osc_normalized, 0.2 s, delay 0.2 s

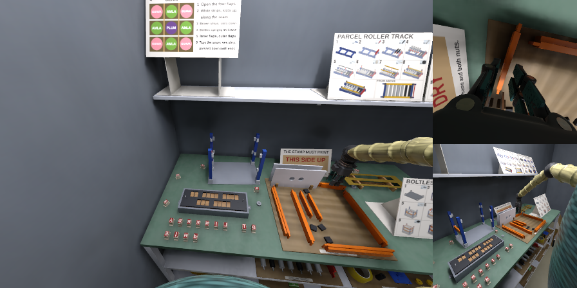R 822 -675 75, 0 0 -100, -100 8 0, 29. Base. Camera 138 7 805, 81 8 -58, 10 -100 0

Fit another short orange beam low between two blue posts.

[-0.005, 0.003, -0.104, 0.000, 0.000, 0.000, 0.49, 0.000, 0.000, 0.000]
